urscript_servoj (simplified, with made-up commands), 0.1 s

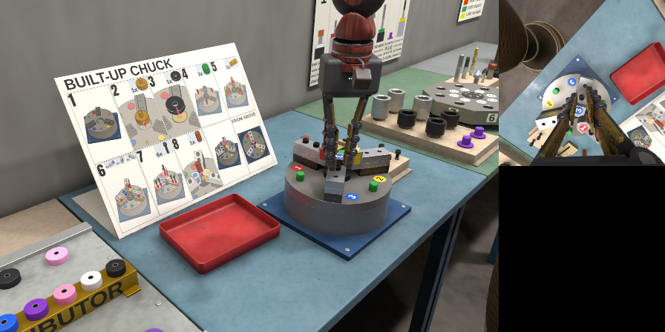R joints -36 3 36 105 0 36 65, 409 274 160, 0 0 -100, 48 87 0, 19. Torso joints 205. Camera -93 780 507, 75 -47 -47, -53 -85 1
servoj([-0.6258, 0.0489, 0.6301, 1.8248, -0.0018, 0.6340, 1.1329])
rq_move(218)
set_torso([0.205])

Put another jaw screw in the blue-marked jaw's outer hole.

servoj([-0.5881, 0.0170, 0.6146, 1.8423, -0.0018, 0.6656, 1.0647])
rq_move(209)
